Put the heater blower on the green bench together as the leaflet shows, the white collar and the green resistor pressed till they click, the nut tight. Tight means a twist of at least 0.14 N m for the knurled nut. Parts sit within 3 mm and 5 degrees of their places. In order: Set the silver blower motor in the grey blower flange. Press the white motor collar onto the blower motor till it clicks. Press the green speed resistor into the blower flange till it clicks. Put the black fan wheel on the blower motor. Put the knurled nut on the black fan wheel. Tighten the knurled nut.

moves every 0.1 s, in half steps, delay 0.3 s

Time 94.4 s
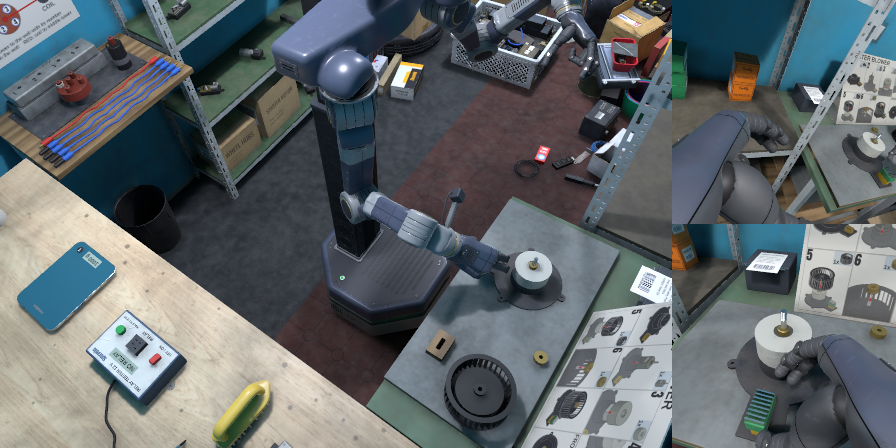C555 R565769409537582543575500434056t516511624i525581625m507582625r490541560l478540555e491775456 L622726515450557435421499561080t515501625i524406625m506406625r490460566l479461559e585758589

R483478429495532516500r500500502
R485480427495532516500r500500502
R483480425495534516500r500500502
R483482427495534518500r500500502
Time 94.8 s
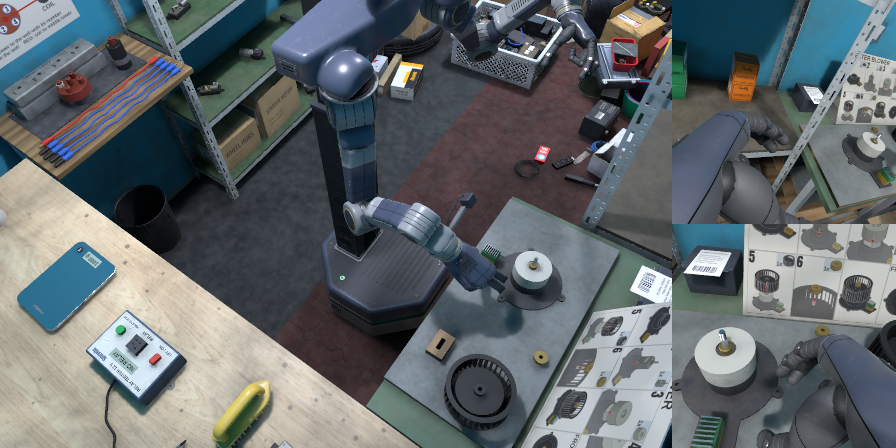C555 R561764396537587533561505421055t516512624i524582625m507582625r490541562l479539559e493772445 L622726515450557435421499561080t515501625i524406625m506406625r490460566l479461559e585758589

R485486427493532518500
R487488427493532516500e510470452
R485490425495532516500
R483492423495534516500
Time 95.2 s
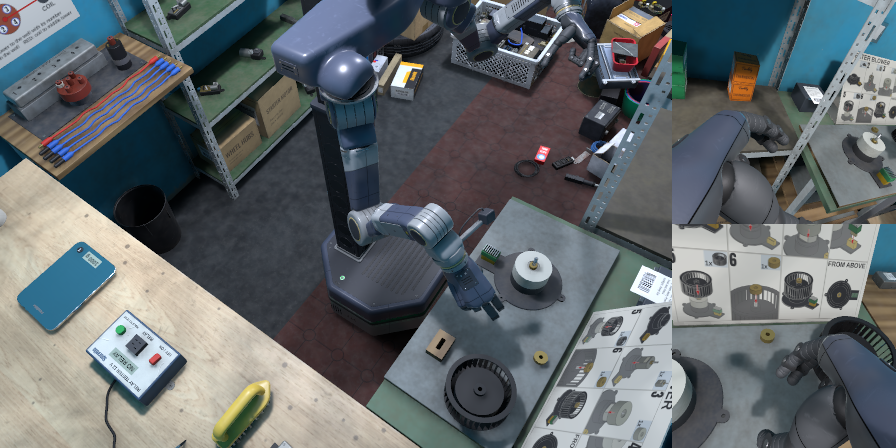C555 R557759377531593520535509407055t516512624i524582626m507582625r490541565l479539559e496766434 L622726515450557435421499561080t515501625i524406625m506406625r490460566l479461559e585758589

R487494425493534516500
R487498425493532518500
R487502425493532518500
R487506425493532516500
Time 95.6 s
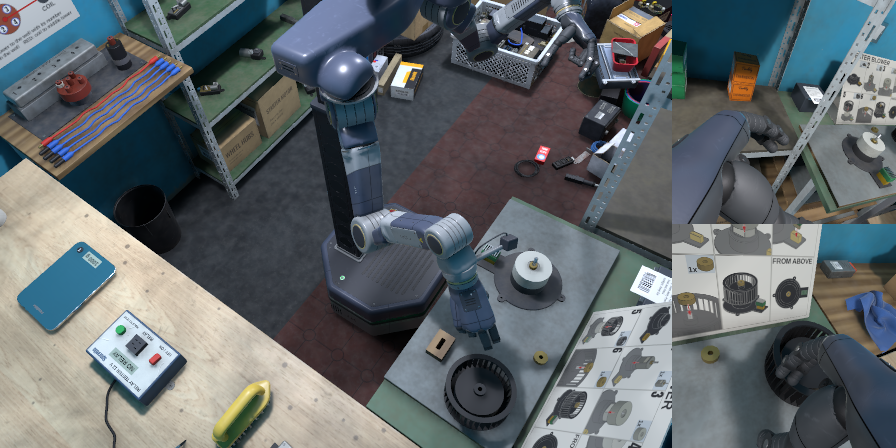C555 R554758360524597511510508401055t516512624i524581626m507582625r490541565l479539559e499760424 L622726515450557435421499561080t515501625i524406625m506406625r490460566l479461559e585759589

R489512430495532516500
R490516438495528514500
R492514454496522510500
R493512472496514508500
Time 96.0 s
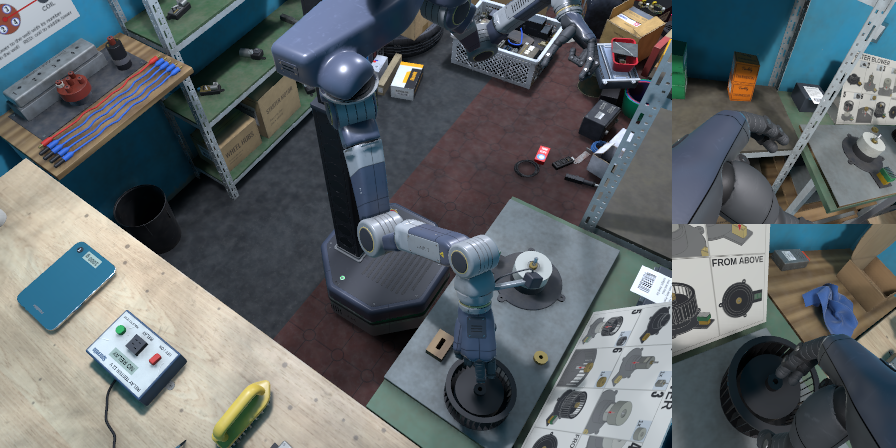C555 R550759343512599503485504401055t516512624i524581626m507582625r490541565l479539559e503752416 L622726515450558435421499561080t515501625i524406625m506406625r490460566l479461559e585759589

R496508488498506504500
R498502498
hold
hold
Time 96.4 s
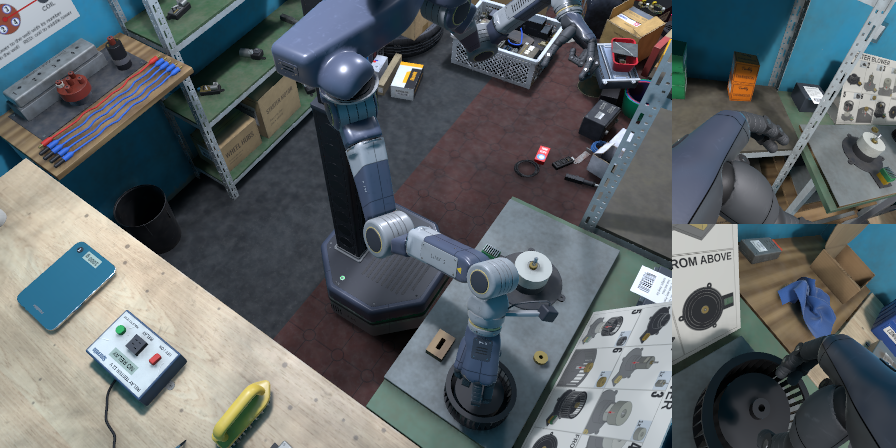C555 R549762333505600499471501404055t516512624i524581626m507582625r490541565l479539559e507746412 L622726515450558435421499561080t515501625i524406625m506406625r490460566l479461559e585759589

R498506502498506500500t499505500i500496499m500496500
R498512502498512498500i500495499m500495500
R498522502498518498500t500505501i500495500
R496528500498522498500t500504500i500496500m500496500
R498534502498518498500t501510499i500495500m500495499l500500499
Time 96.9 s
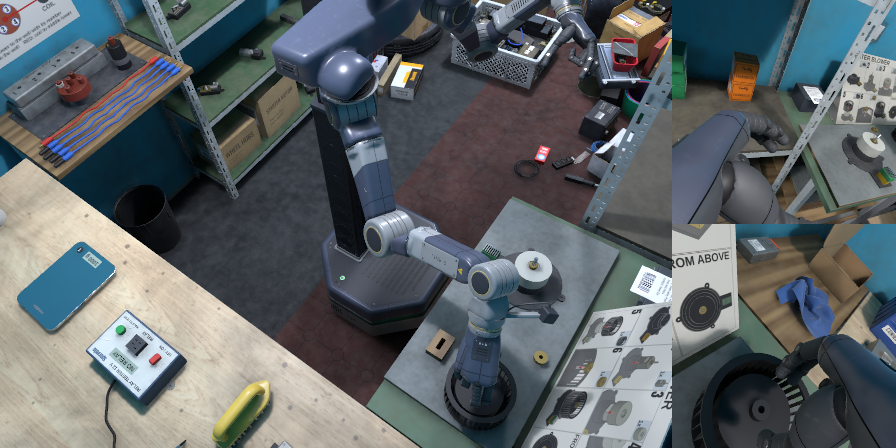C555 R549763333505600499468500405053t515513624i524581626m507581625r490541565l479539559e507746412 L622726515450558435421499561080t515501625i524406625m506406625r490460566l479461559e585759589

R500534502498512498500t500502500i500499500m500498500l500501500
R500526502500506500500t500510498i500495499m500495499r500500499l500500499
R498516500t499497501i500501501m500501501r500499501l500500501
hold
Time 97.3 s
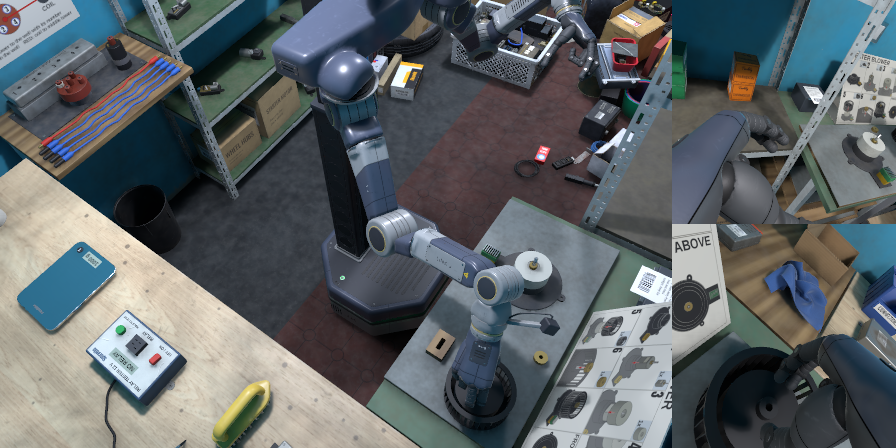C555 R549769333506600496456500410039t515520624i524574625m507575625r490541565l479539559e509747414 L622726515450558435421499561080t515501625i524406625m506406625r490460566l479461559e585759589

Ri500503501r500500501
hold
hold
R498502502t500510500i500489500m500491500
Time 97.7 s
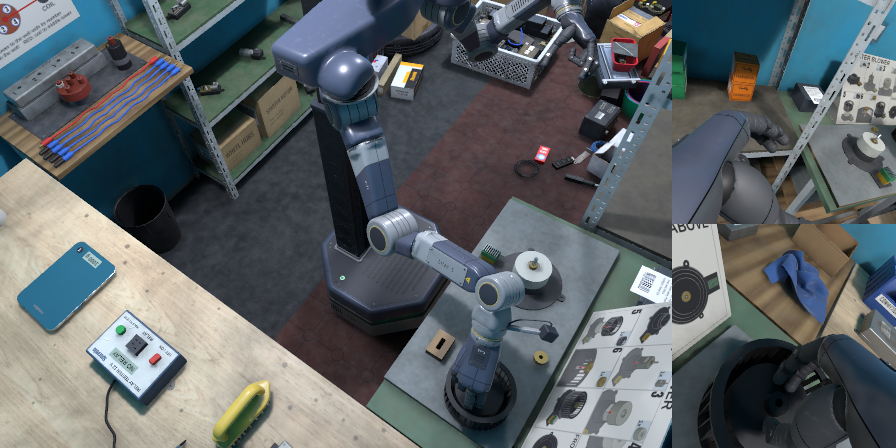C555 R549773333506600496453500412037t515522624i524574626m507574625r490540566l478539560e509748415 L622726515450558435421499561080t515501625i524406625m506406625r490460566l479461559e585759589

Rt500514500i500486500m500488500
R498502504i500489500m500487500
Rt500505500i500494499m500494500
Rt500502499i500496499m499500500
Rt502519493i498488496m499493496r500500498l500500498
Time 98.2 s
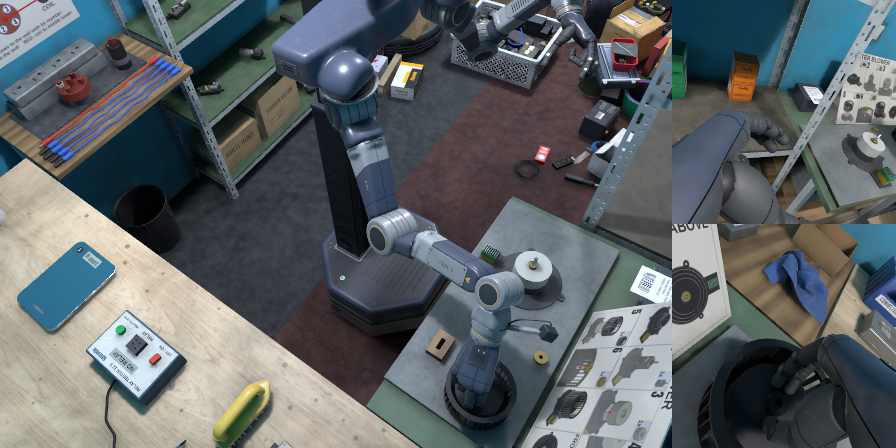C555 R549773333506600496453499412024t515528625i524566626m507567626r490540566l478539560e509748415 L622726515450558435421499561080t515501625i524406625m506406625r490460566l479461559e585759589

Rt504532486i497482493m499487493r500500497l501500497
Rt504532486i497481493m500487494
Rt504529487r500500497l501501497
R498498500t504528489i496483494r500500497
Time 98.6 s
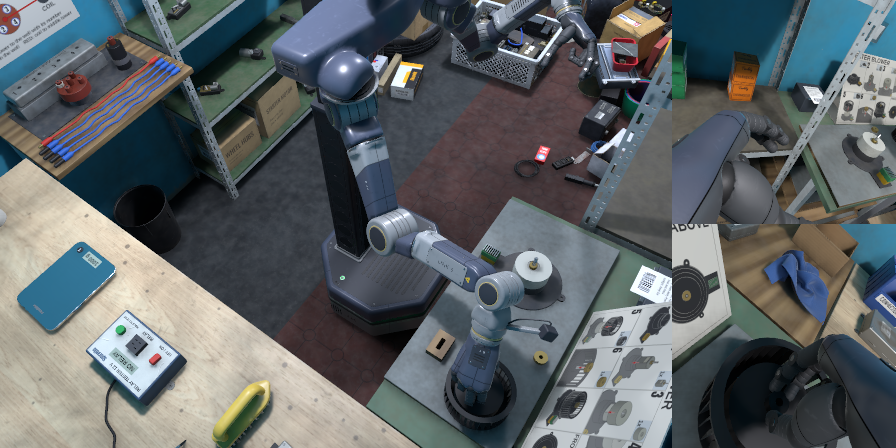C555 R549773333506600496453499412015t515532624i524562626m506562625r490540565l478539559e509749415 L622726515450557435421499561080t515501625i524406625m506406625r490460566l479461559e585759589

R500492502t503526489i495485494m499489495r500500497l500500498
R502480506t503524491i496486495m499490496r500500497l500500498e498492492
R507460516500498498500t503521492i497487495m500491496l500500498
R515442531500496500500t503519494i497488496m500492497r500501497l500501498
